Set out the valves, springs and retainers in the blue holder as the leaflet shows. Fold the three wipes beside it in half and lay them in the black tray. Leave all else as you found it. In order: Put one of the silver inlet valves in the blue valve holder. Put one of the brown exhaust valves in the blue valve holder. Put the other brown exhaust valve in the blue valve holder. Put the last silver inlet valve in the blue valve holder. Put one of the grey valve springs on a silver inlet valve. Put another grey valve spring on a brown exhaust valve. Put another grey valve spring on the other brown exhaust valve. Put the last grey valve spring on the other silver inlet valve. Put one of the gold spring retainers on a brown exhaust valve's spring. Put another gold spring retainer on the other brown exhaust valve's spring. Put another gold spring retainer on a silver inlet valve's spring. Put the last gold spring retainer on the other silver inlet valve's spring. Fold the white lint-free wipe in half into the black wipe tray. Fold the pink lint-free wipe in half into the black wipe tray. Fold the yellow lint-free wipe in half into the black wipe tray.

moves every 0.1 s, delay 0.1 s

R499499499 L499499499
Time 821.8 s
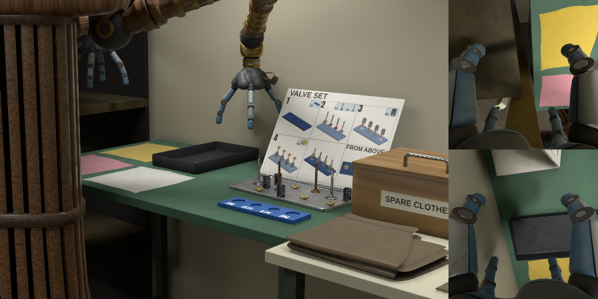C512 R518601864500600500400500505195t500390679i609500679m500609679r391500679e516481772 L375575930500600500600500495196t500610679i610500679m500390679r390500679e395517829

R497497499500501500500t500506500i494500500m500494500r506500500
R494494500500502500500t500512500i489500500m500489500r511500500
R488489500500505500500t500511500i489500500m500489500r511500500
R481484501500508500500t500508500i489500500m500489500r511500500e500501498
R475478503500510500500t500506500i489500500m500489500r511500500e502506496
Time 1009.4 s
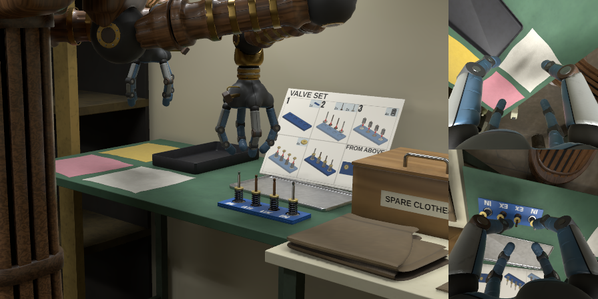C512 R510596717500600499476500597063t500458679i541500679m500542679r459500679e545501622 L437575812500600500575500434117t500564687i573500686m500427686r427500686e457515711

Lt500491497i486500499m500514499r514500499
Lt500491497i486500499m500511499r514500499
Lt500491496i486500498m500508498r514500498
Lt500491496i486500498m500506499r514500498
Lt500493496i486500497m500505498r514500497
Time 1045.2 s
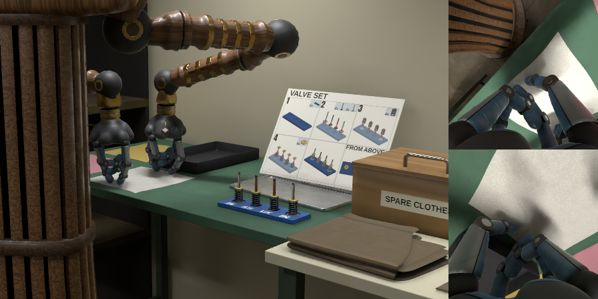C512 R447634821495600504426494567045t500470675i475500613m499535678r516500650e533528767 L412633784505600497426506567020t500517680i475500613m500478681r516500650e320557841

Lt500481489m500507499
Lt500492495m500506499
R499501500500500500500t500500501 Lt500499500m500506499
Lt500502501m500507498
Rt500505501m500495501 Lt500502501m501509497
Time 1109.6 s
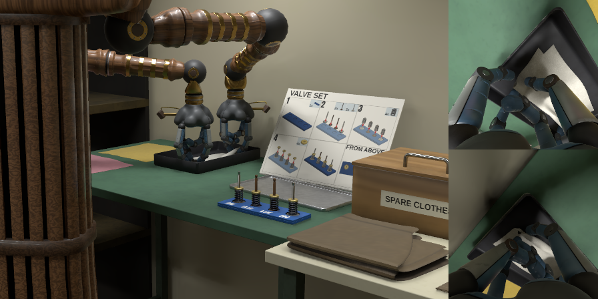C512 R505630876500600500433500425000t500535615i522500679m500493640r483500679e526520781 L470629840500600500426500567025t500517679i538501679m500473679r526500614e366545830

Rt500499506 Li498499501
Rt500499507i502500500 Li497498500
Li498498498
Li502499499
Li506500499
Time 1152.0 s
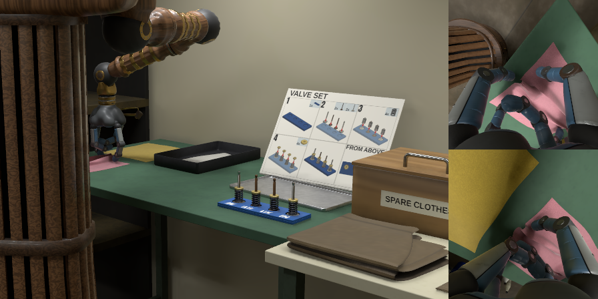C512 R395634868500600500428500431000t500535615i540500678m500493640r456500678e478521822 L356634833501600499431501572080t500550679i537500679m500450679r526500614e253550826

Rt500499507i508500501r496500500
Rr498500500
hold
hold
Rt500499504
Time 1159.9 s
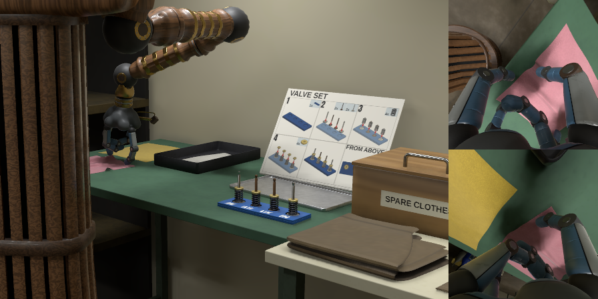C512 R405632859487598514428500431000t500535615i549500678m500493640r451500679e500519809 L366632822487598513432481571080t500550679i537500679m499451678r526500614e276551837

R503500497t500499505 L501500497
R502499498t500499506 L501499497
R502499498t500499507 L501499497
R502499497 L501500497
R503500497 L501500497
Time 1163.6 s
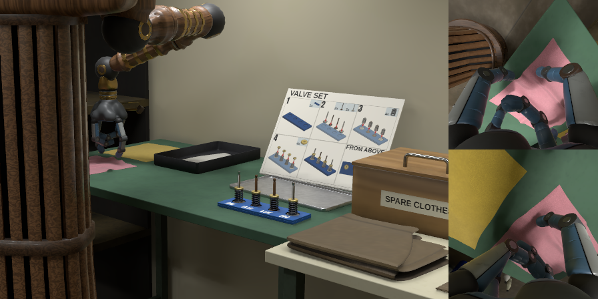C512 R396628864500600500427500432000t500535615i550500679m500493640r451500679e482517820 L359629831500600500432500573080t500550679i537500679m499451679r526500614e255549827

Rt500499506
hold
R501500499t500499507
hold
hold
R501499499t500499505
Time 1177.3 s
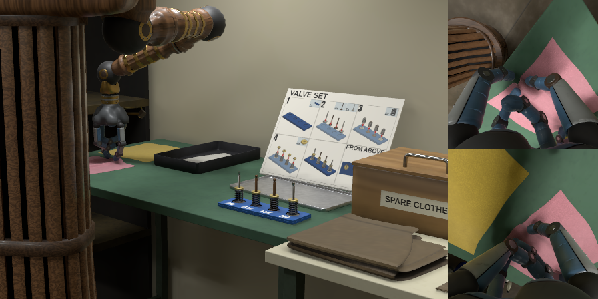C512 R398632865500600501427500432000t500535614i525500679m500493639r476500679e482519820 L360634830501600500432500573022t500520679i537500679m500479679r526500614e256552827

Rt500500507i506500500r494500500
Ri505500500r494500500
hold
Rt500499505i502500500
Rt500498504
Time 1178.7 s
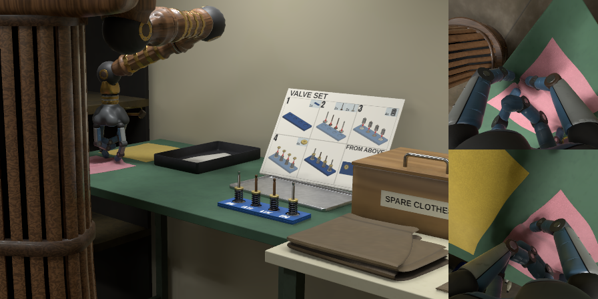C512 R398633865500600501427500432000t500535615i532500679m500493639r468500679e482519820 L360634830501600500432500573022t500520679i537500679m500479679r526500614e256552827

R500501500
R501501499t500499505
R501501499t500499506
R500500499t500499507
hold
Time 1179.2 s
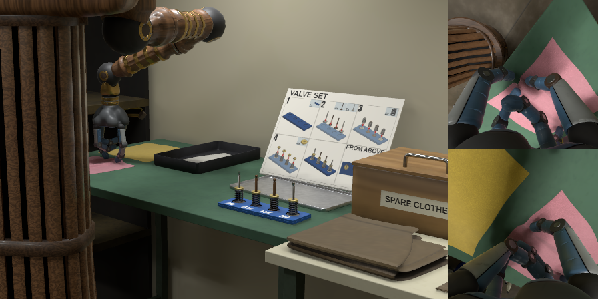C512 R398634865500600501427500432000t500535615i532500679m500493639r468500679e482520820 L360634830501600500432500573022t500520679i537500679m500479679r526500614e256552827

hold
hold
Rt500499504
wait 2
Rt500499505
Rt500500506i497500500r503500500
hold
Rt500500507i498500500r502500500
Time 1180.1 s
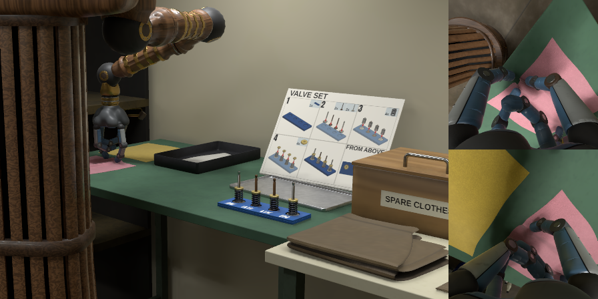C512 R398634865500600501427500432000t500535614i532500679m500492639r468500679e482519820 L360634830501600500432500573022t500520679i537500679m500479679r526500614e256552827

hold
hold
Rt500499505
Rt500498504
hold
Rt500499505
Rt500500506
Rt500500507
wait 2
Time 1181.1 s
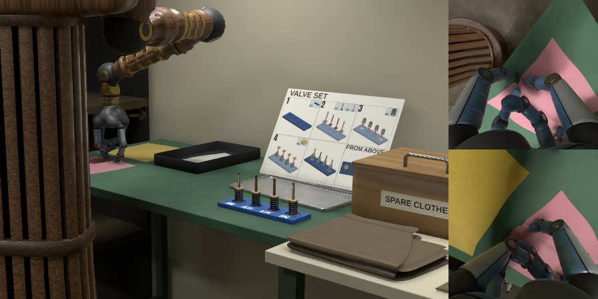C512 R398634865500600501427500432000t500535615i530500679m500493639r470500679e482519820 L360634830501600500432500573022t500520679i537500679m500479679r526500614e256552827

Ri495500500r505500500
Rt500499505
Rt500499504
hold
Rt500499505
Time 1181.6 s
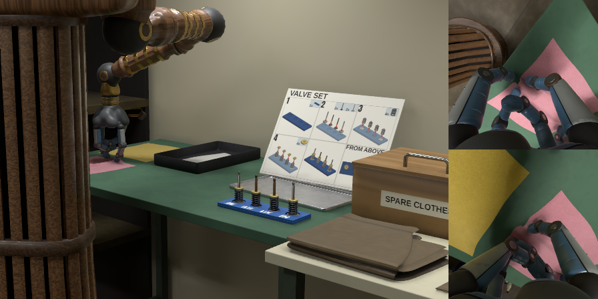C512 R398634865500600501427500432000t500535615i526500679m500493639r474500679e482519820 L360634830501600500432500573022t500520679i537500679m500479679r526500614e256552827

Rt500499506r501500500
Rt500499507
Rt500500507
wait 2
Rt500499505
Rt500498504
Ri495500500r506500500
Rt500499505
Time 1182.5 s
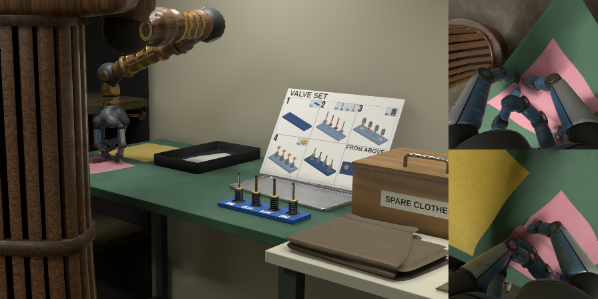C512 R398634865500600501427500432000t500535614i525500679m500493639r475500679e482519820 L360634830501600500432500573022t500520679i537500679m500479679r526500614e256552827

Rt500500506i495500500r505500500
Rt500500507
hold
hold
Rt500499507
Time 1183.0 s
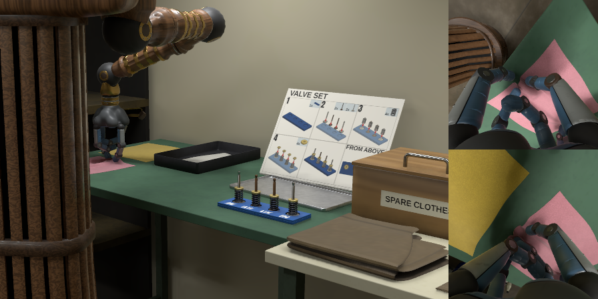C512 R398634865500600501427500432000t500535615i520500679m500493639r481500679e482519820 L360634830501600500432500573022t500520679i537500679m500479679r526500614e256552827

Rt500499505
Rt500499504
hold
Rt500499505
Rt500499506
Rt500499507
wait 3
Rt500499505
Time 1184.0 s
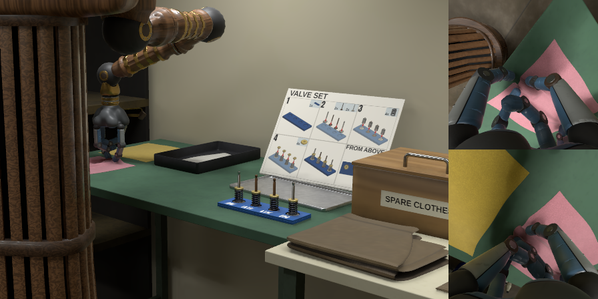C512 R398634865500600501427500432000t500534614i520500679m500493639r481500679e482519820 L360634830501600500432500573021t500520679i537500679m500479679r526500614e256552827

Rt500499504 L500500499
hold
Rt500499505
Rt500500506
Rt500500507
Lt500497500m500503500
hold
Lt500498500
Rt500499505 L500500500
Rt500499504
Lm500502499
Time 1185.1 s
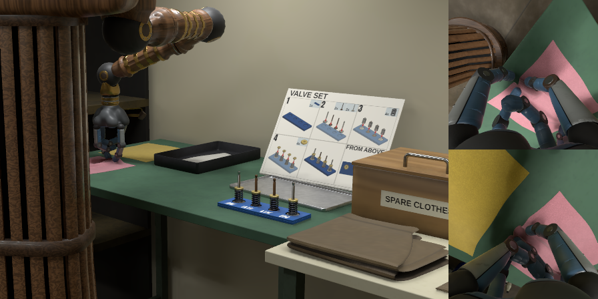C512 R398634865500600501427500432000t500535614i520500679m500493639r481500679e482519820 L360634831501600500432500573016t500517679i537500679m500482679r526500614e256552827

Rt500499505
Rt500499506
Rt500499507
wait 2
Ri497500500r502500500
Rt500499505
Rt500499504
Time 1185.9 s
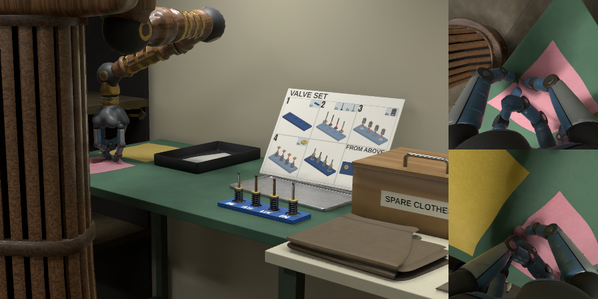C512 R398634865500600501427500432000t500535615i520500679m500493639r481500679e482519820 L360634831500600500432500573015t500517679i537500679m500482679r526500614e256552827

hold
Rt500499505
Rt500499506
Rt500500507
hold
hold
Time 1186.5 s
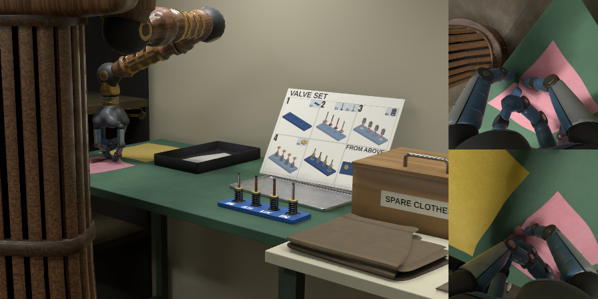C512 R398634865500600501427500432000t500535615i517500679m500493639r483500679e482519820 L360634831500600500432500573015t500517679i537500679m500482679r526500614e256552827

Lt500495500m500506499
Rt500499505
Rt500498504 Lm500505500
Lm500502500
Rt500499505
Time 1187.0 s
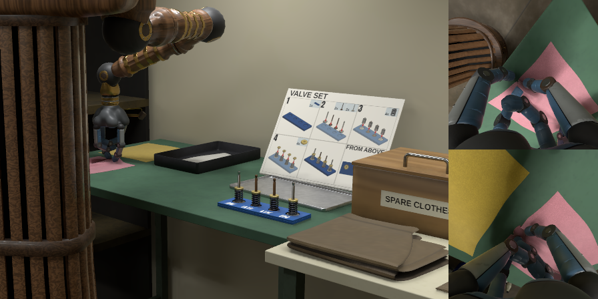C512 R398634865500600501427500432000t500534614i517500679m500492639r483500679e482519820 L360634831501600500432500573006t500513679i537500679m500488679r526500614e256552827

Rt500500506
Rt500500507
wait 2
Ri495500499r506500499
Rt500499505
Rt500499504i496500500r504500500
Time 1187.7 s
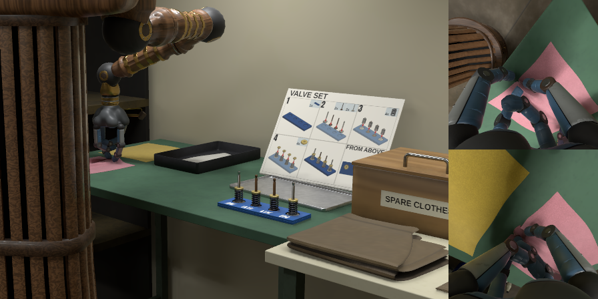C512 R398634865500600501427500432000t500535615i515500679m500493639r486500679e482519820 L360634831500600500432500573005t500513679i537500679m500488679r526500614e256552827

hold
Rt500499505
Rt500499506
Rt500499507
Rt500500507
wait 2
Rt500499505
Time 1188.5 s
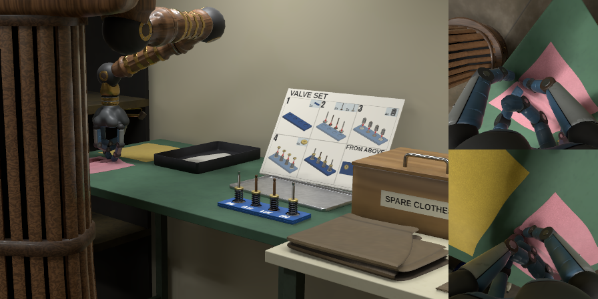C512 R398634865500600501427500432000t500535615i513500679m500493639r488500679e482519820 L360634831501600500432500573005t500512679i537500679m500488679r526500614e256552827

Rt500498504m500494491
Lt500493497m500507497
Rt500499505
Rt500499506m500494491
Rt500500507
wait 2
Rt500499507
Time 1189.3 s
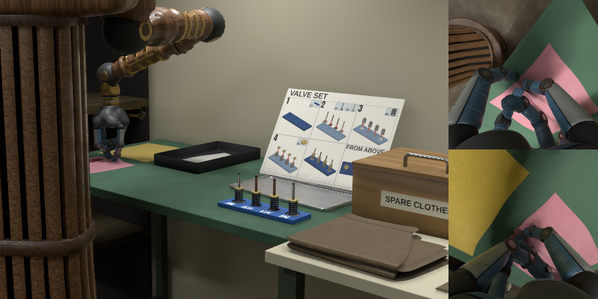C512 R398634865500600501427500432000t500535615i513500679m500493639r488500679e482519820 L360634831501600500432500573000t500509678i537500679m500490678r526500614e256552827

Rt500499505
Rt500499504
hold
Rt500499505
Rt500499506
Rt500499507
Rt500500507i493500497r507500497
hold
Ri494500497
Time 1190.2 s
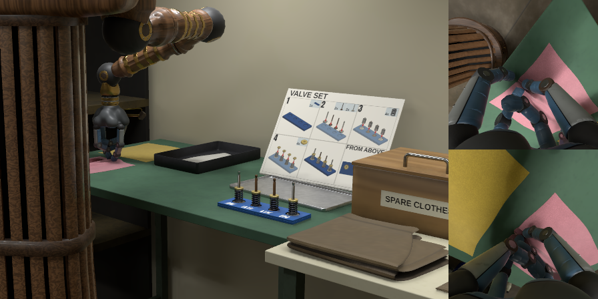C512 R398634865500600501427500432000t500535615i510500678m500493639r491500678e482519820 L360634831501600500432500573000t500509678i537500679m500490678r526500614e256552827

Rt500499505
Rt500498504
hold
Rt500499505
Rt500500506
Rt500500507
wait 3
Rt500499505
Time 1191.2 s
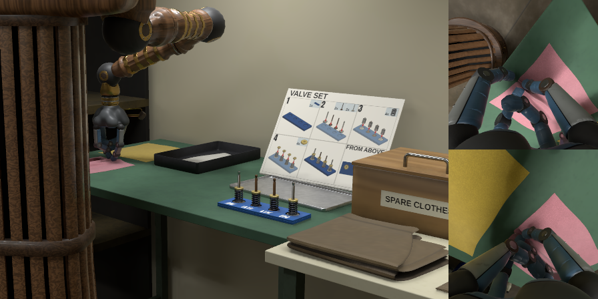C512 R398634865500600501427500432000t500535615i509500678m500493639r491500678e482519820 L360634831501600500432500573000t500509678i537500679m500490678r526500614e256552827

Rt500499504
hold
Rt500499505
Rt500499506 L500499499
R500498499t500499507 L500498499
R500496498t500500507 L500497499
R501496498 L500497499
L500497499
Rt500499505
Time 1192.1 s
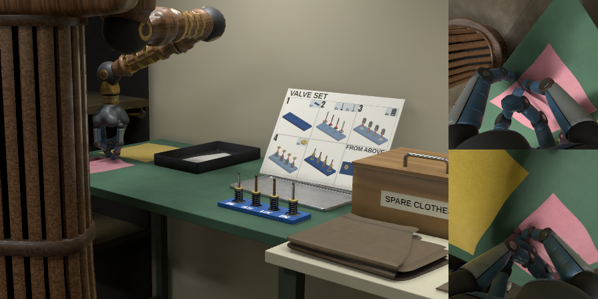C512 R398633865500600501427500432000t500535615i509500678m500493640r491500678e482519820 L359633831501600500432500573000t500509678i537500679m500490678r526500614e256551827

R500499499t500498504
hold
Rt500499505
Rt500500506 Lt500508500m500494501
Rt500500507
Lt500508500m500494501
Lt500509500m500494501
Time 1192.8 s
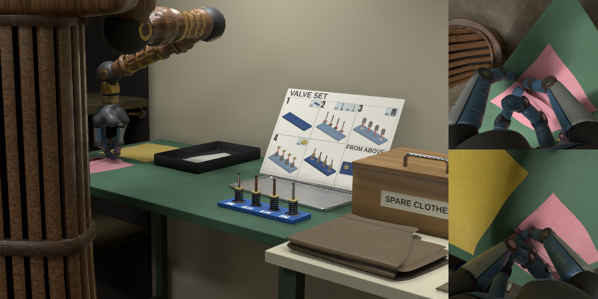C512 R398633865500600501427500432000t500535615i509500678m500493639r491500678e482519820 L359633831500600500432500573011t500516678i537500679m500486679r526500614e256551827

Lt500509500m500494500
Rt500499505 Lt500511501m500494500
Rt500499504 Lt500507501m500494500
Lm500494500
Rt500499505 Lm500494500
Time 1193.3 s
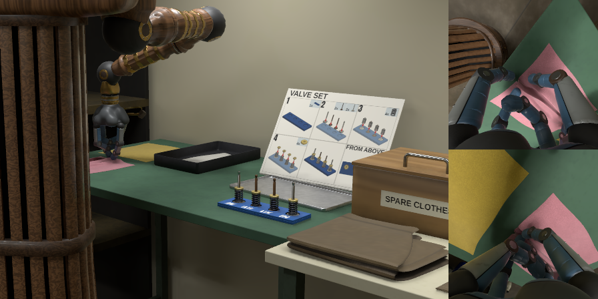C512 R398633865500600501427500432000t500535615i509500678m500493639r491500678e482519820 L359633831500600500432500573031t500529679i537500679m500479679r526500614e256551827

Rt500499506 Lm500494500
Rt500499507 Lm500495500
Rt500500507
hold
Ri506500501r494500501
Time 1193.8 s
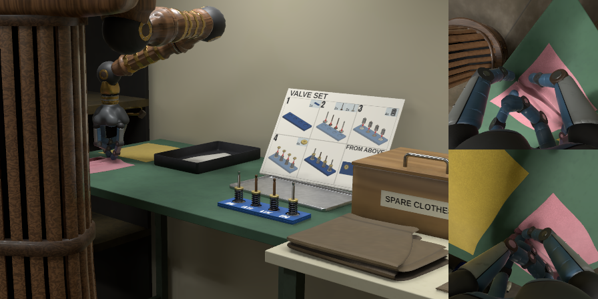C512 R398633865500600501427500432000t500535615i509500678m500493639r491500678e482519820 L359633831500600500432500573039t500530679i537500679m500471678r526500614e256551827

Rt500499505
Rt500498504i506500501
Ri506500501r494500501
Rt500499505i506500500r494500500
Rt500500506i506500500r494500500
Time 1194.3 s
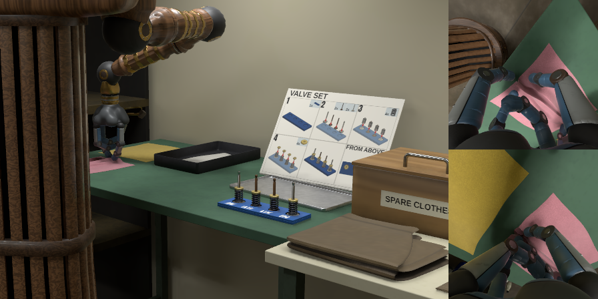C512 R398633865500600501427500432000t500534614i515500679m500493639r485500678e482519820 L359633831500600500432500573040t500530679i537500679m500470679r526500614e256551827

Rt500500506i506500500r494500500
Rt500500507i506500500r494500500
Ri506500500r494500500
Rt500499507i507500500r493500500
Rt500499505r493500501
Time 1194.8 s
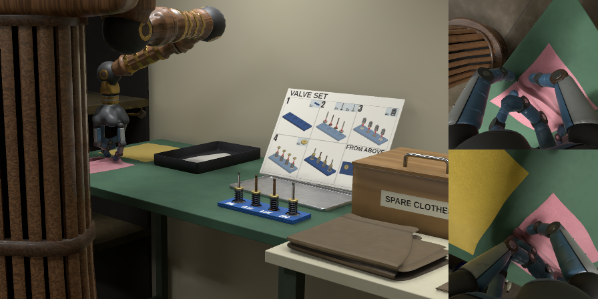C512 R398633865500600501427500432000t500535615i524500678m500493639r477500678e482519820 L359633831500600500432500573040t500530679i537500679m500470679r526500614e256551827

Rt500498504i504500501
hold
Rt500499505
Rt500500506 L501500499
R501500499t500500507 L501501499
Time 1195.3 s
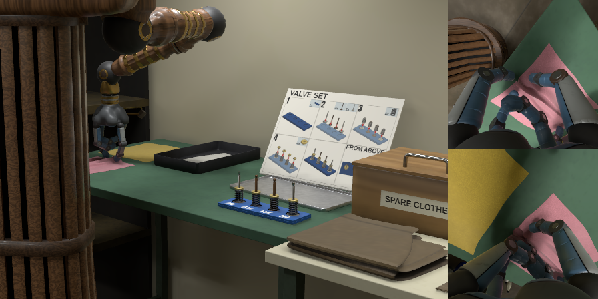C512 R398633865500600501427500432000t500535614i530500679m500493639r470500679e482519820 L359633831500600500432500573040t500530679i537500679m500470679r526500614e256551827

R501501499 L501501499
R500502498 L501501499
L501501499
R500501499t500499505 L501501499
Rt500499504
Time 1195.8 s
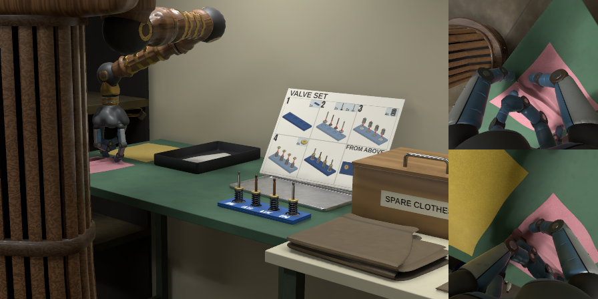C512 R398634865500600501427500432000t500535615i530500679m500493640r470500679e482520820 L360634831500600500432500573040t500530679i537500679m500470679r526500614e256552827

L500500499
Rt500499505
Rt500499506
Rt500499507
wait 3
Rt500499505
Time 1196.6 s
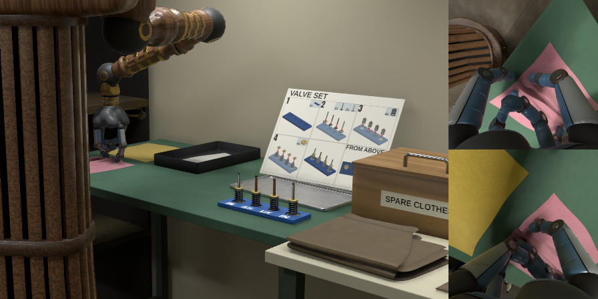C512 R398634865500600501427500432000t500535615i530500679m500493640r470500679e482520820 L360634831500600500432500573040t500529679i537500679m500470679r526500614e256552827

Rt500499504 Lt500495500m500505500
hold
Rt500499505 Lt500496500
Rt500500506
Rt500500507m500494490
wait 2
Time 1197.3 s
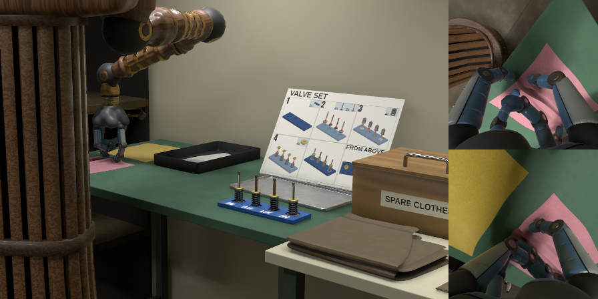C512 R398634865500600501427500432000t500535615i530500679m500493639r470500679e482520820 L360634831500600500432500573031t500526679i537500679m500475679r526500614e256552827

Rm500494491
Rt500499505
Rt500498504
hold
Rt500499505
Rt500500506
Rt500500507i495500500r505500500
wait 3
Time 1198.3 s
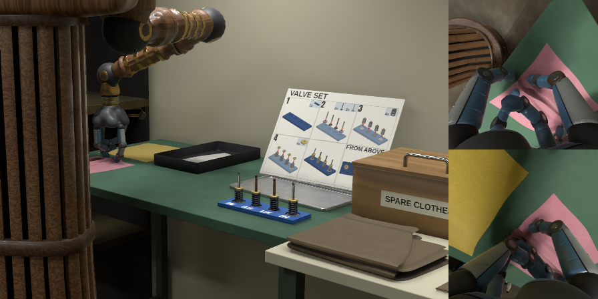C512 R398634865500600501427500432000t500535615i527500679m500493639r473500679e482520820 L360634831500600500432500573031t500526679i537500679m500475679r526500614e256552827

Rt500499505
Rt500499504
hold
Rt500499505
Rt500499506
Rt500499507
Rt500500507
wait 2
Rt500499505 Lt500494500m500505500
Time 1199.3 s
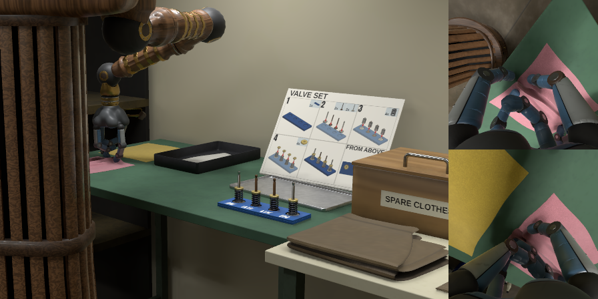C512 R398634865500600501427500432000t500535615i525500679m500493639r475500679e482520820 L360634831500600500432500573031t500526679i537500679m500475679r526500614e256552827

Rt500498504
hold
Rt500499505 Lm500502500
Rt500500506
Rt500500507
hold
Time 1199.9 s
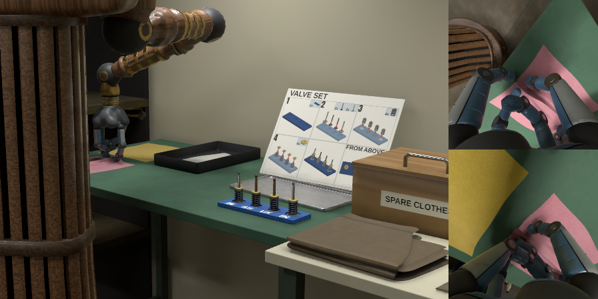C512 R398634865500600501427500432000t500535615i525500679m500493639r475500679e482520820 L360634831500600501432500573021t500521680i537500679m500480679r526500614e256552827

hold
Rt500499507
Rt500499505
Rt500499504
hold
Rt500499505i495500500r505500500
Rt500499506
Rt500499507
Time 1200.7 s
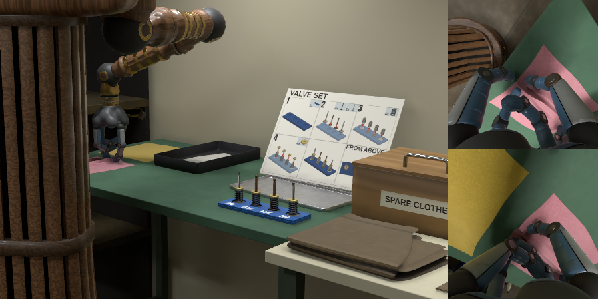C512 R398634865500600501427500432000t500535614i524500680m500493639r477500679e482520820 L360634831500600501432500573021t500521680i537500679m500480679r526500614e256552827

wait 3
Rt500499504
hold
hold
Rt500499505
Rt500500506
Rt500500507
hold
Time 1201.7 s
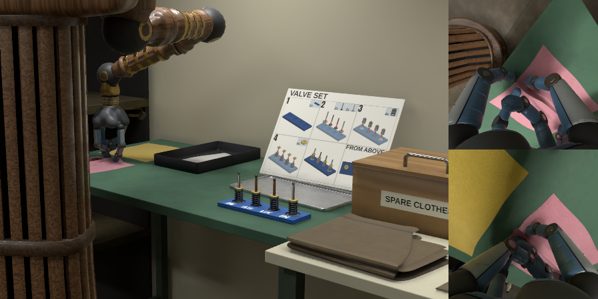C512 R398634865500600501427500432000t500535615i521500679m500493639r480500679e482520820 L360634831500600500432500573021t500520679i537500679m500480679r526500614e256552827

Lt500497499m500506499
hold
Rt500499505 Lm500504500
Rt500499504
Lt500499500
Rt500499505
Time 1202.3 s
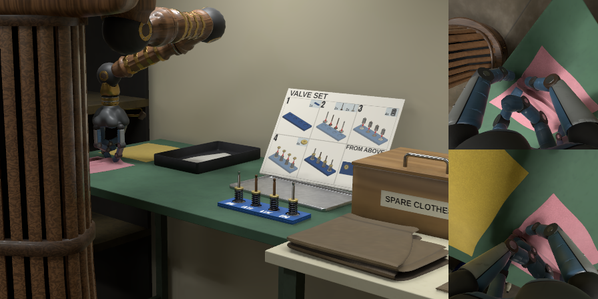C512 R398634865500600501427500432000t500535615i521500679m500493640r480500679e482520820 L360634831500600500432500573013t500518679i537500679m500485679r526500614e256552827

Rt500499506
Rt500499507
hold
hold
Lt500490498m500507498
Rt500499504
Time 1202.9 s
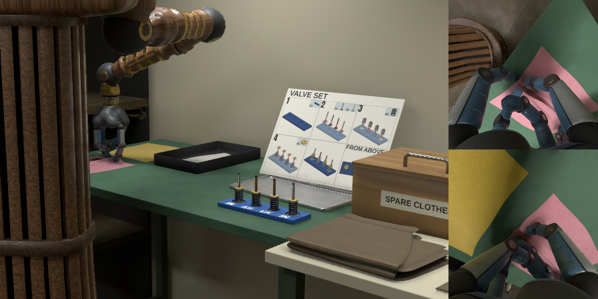C512 R398634865500600501427500432000t500535615i521500679m500493640r480500679e482520820 L360634831500600500432500573013t500517679i537500679m500485679r526500614e256552827

Lt500490498m500507498
Lm500505498
Rt500499505
Rt500500506
Rt500500507
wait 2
